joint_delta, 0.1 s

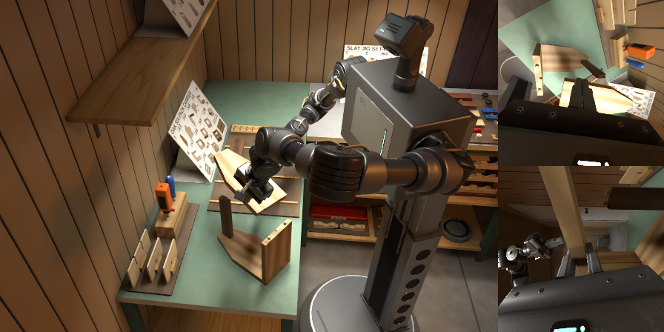R joints -6 44 -29 132 -3 -10 110, 438 -149 276, 71 70 -2, 16 -19 -97, 20. L joints 114 15 -111 107 -50 6 33, 528 21 352, 18 -32 -93, 44 -82 37, 0. Torso joints 908. Base. Camera 745 919 1264, -19 -74 -65, -96 27 -3

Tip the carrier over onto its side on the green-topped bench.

R567421449446455502561480 L500501500501500500500505 B500500500
